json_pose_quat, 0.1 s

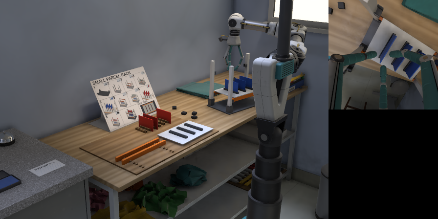R 540 -536 259, 4 1 -100, -21 -98 -1, 33, tips 0 -23 199, 20 11 199, -20 12 200. Base. Camera -751 1661 945, 60 -72 -36, -77 -64 0
{"arm": {"position": [0.540, -0.536, 0.259], "rotation": [0.005, -0.994, 0.104, -0.017], "gripper": 0.033, "thumb": [0.000, -0.023, 0.199], "index": [0.020, 0.011, 0.199], "middle": [-0.020, 0.012, 0.200]}, "base": [0.000, 0.000, 0.000]}

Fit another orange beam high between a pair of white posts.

{"arm": {"position": [0.538, -0.493, 0.312], "rotation": [0.004, -0.998, 0.060, -0.014], "thumb": [0.000, -0.023, 0.200]}}
